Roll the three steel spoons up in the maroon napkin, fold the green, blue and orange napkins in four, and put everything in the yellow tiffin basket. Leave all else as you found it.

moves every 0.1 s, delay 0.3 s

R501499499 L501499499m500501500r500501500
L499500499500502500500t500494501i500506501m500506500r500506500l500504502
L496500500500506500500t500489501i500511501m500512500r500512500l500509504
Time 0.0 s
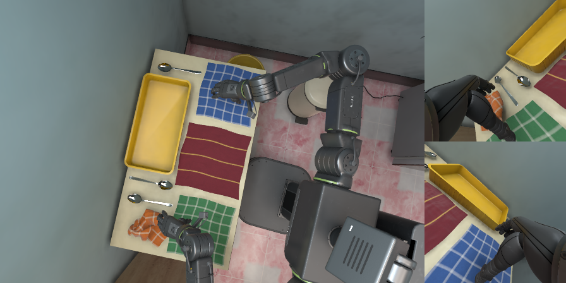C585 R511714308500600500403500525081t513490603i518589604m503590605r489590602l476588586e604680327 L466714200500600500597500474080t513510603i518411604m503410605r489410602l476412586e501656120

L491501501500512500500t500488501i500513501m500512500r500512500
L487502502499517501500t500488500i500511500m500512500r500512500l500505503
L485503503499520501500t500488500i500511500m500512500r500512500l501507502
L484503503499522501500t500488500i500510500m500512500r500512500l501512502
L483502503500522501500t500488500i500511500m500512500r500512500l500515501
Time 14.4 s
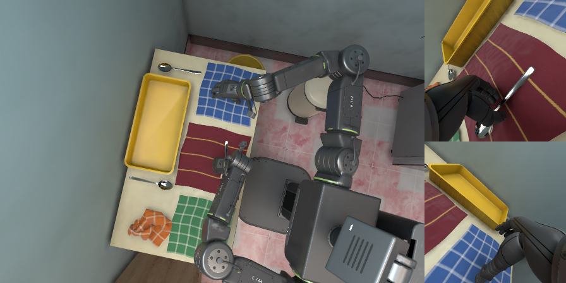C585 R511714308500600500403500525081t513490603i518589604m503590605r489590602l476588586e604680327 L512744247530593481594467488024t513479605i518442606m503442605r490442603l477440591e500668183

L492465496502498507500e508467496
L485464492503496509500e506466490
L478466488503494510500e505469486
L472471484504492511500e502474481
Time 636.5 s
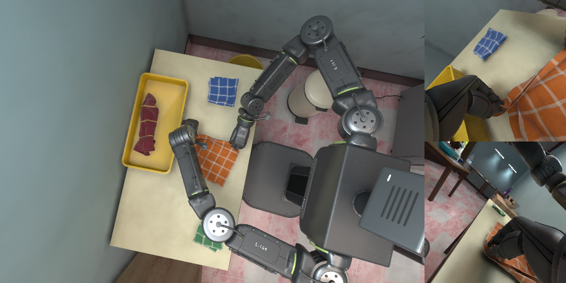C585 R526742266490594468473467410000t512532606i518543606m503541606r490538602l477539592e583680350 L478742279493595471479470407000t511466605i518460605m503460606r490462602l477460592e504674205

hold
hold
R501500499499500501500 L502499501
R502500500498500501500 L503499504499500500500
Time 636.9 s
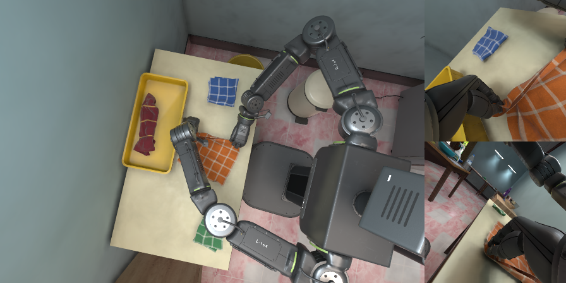C585 R526743268490594467473466410000t512532606i518543606m503541606r490538602l477539592e584681350 L479743280493595470479469407000t511466605i518460605m503460606r490462602l477460592e505675207

R503500501497500501500 L505499507e507507510
R504501501496500501500 L507499510e508508514
R504501501495500501500 L508499511499500501500e508508515
R505501501495500502500 L508499511499500501500e509507514
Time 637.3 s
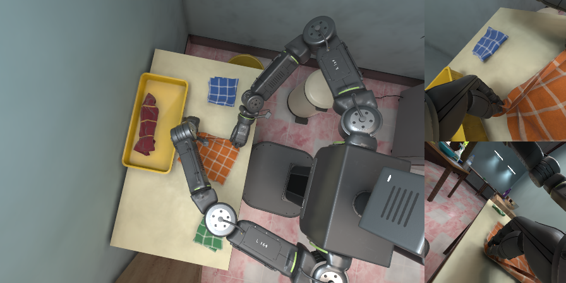C585 R526743268490593466473464410000t512532606i518543606m503541606r490538602l477539592e585681350 L479743281493595470479469407000t511466605i518460605m503460606r490462602l477460592e505675208

R504501502495500502500 L509500511
R504501502495500502500 L509500511499500500500
R504501501496500501500 L509500510499500500500
R503501500496500501500 L508500509
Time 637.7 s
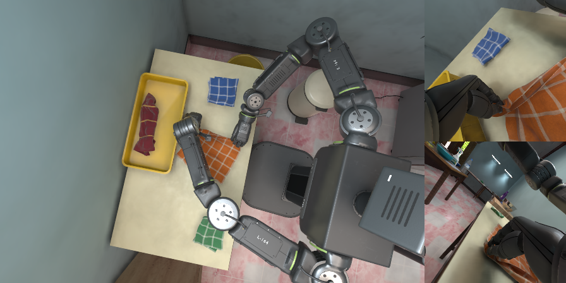C585 R527743269488591461474459412000t512532606i518543606m503541606r490538602l477539592e587683350 L482743285492595468479467408000t511466605i518460605m503460606r490462602l477460592e508677212

R503500500 L506499507499500501500
R502500499497500501500 L504499505
R502500499
L502499500500500500500
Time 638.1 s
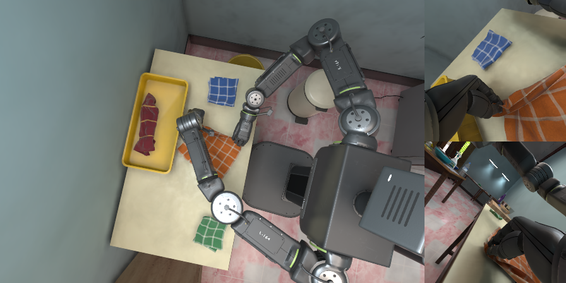C585 R528744269487589457475455415000t512532606i518543606m503541606r490538602l477539592e590685350 L484743289493594467479466408000t511466605i518460605m503460606r490462602l477460592e510678216

hold
hold
hold
hold
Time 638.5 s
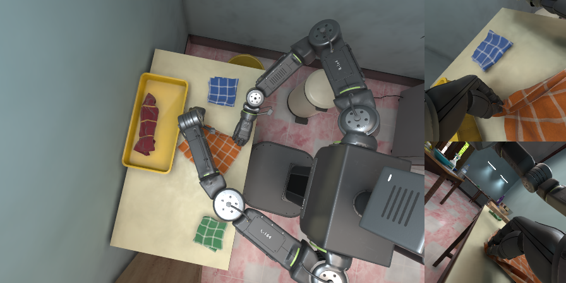C585 R529744269486588455475453416000t512532606i518543606m503541606r490538602l477539592e591686350 L485743290492594467479466408000t511466605i518460605m503460606r490462602l477460592e512678218

hold
R501499498 L501499497
hold
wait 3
Rt504534483m501491495
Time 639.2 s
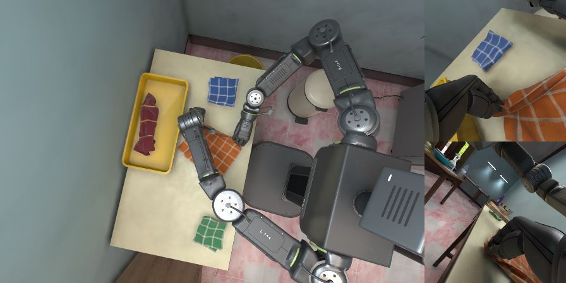C585 R529744269486588455475453416000t512532606i518543606m503541606r490538602l477539592e591686350 L485743289492594467479466408000t511466605i518460605m503460606r490462602l477460592e511678217

Rt503524489i498489495m501497497r499505501l499504501 Lt504480490i499509495m500504496r499495501l498494501
Rt501504497i500505500m500509499r499512501l498514501 L501498499t502499498i500494500m500491499r499489501l497487501
Rt501489499i500513500m500514500r499518501l499517500 Lt501513500i500485501m500483501r499482500l499483500
Rt501483501m500512501r500513500l501515499 Lt501516501i498483501m501487500r500487500l501486499
Ri500511500m501510501r501507499 Lt501515501i498485500m501489499r501493499l502491499
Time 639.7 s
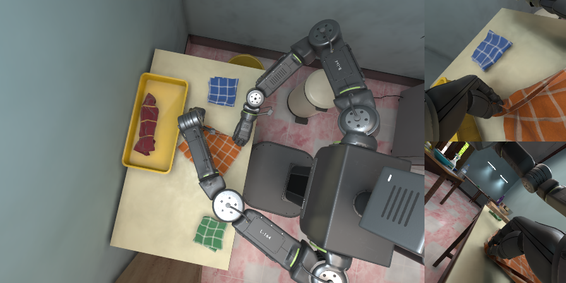C585 R529744269486588455475453416000t512534605i517544606m502542605r489541602l477542592e591686350 L485743289492594467479466408000t512465604i520460605m503458606r489459603l476457593e511678217

Rm501506500r501505499l501505499 Lt500506500i499493500m500495499r501495499
Li499498500m500498500
Rr500502500 Lr500497500
Rt500498500 Li500501500
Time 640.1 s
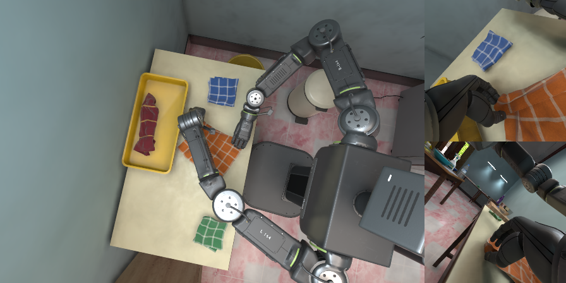C585 R529744269486588455475453416023t513522605i518557606m503556606r489556602l477559592e591686350 L485743290492594467479466408025t513480604i518442605m504442605r489445602l477440592e511678217

hold
R501498500 L502499499
hold
R501497500 L502498500
R501498500 L501498500
R501497500 L501498500
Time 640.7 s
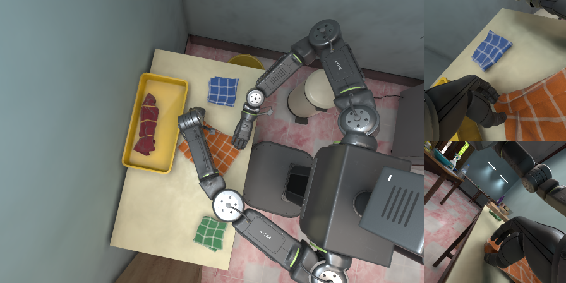C585 R529744269486588455475453416026t513520605i517559606m503559605r490559602l477561591e591686350 L485743290492594467479466408026t513481604i518442605m503442606r489441602l477440592e511678217

L501498500
R501497500
R501498501 L501498500
R501498501
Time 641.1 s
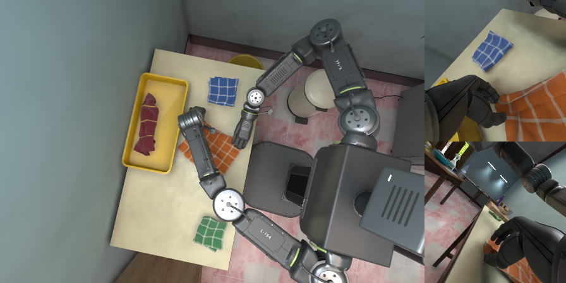C585 R529743269486588455475453416027t513520605i517559606m503559605r490559602l477561591e592685350 L485742290492594467479466408026t513481604i518442605m503442606r489441602l477440592e512678218

R501498500 L502498500
hold
R500498499
hold
